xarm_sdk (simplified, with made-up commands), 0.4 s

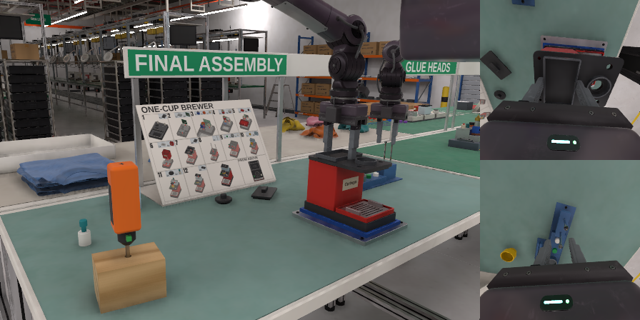R 447 -404 141, 0 0 -100, -94 -33 0, 35. L 327 -3 172, 1 1 -100, -100 1 -1, 64. Base. Camera -271 778 374, 77 -60 -23, -61 -79 1
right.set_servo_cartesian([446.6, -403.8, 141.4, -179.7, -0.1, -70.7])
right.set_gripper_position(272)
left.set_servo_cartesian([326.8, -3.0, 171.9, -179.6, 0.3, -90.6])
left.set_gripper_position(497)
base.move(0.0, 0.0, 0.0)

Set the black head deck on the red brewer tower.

right.set_servo_cartesian([446.7, -404.0, 141.4, -179.7, -0.1, -70.7])
left.set_servo_cartesian([327.9, -5.4, 170.4, -180.3, 0.6, -90.6])
left.set_gripper_position(421)
